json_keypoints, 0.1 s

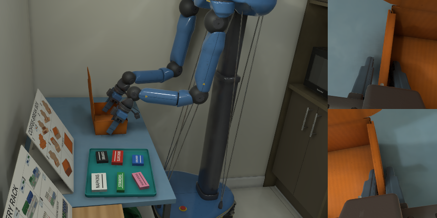R 545 -71 840, 55 -4 -83, 2 -100 7, 15. L 541 162 827, 53 7 -85, 2 -100 -8, 30. Base. Camera 703 1742 1648, -24 -88 -40, -97 23 9
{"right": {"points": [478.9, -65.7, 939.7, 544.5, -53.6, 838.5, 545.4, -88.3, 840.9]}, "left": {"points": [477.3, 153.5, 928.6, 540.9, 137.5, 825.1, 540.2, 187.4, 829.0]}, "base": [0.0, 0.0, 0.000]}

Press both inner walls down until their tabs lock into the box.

{"right": {"points": [480.6, -64.4, 937.7, 546.2, -58.4, 836.4, 546.5, -85.6, 838.7]}, "left": {"points": [476.8, 155.1, 910.8, 541.2, 138.8, 807.6, 540.8, 189.9, 812.0]}, "base": [0.0, -0.1, 0.000]}
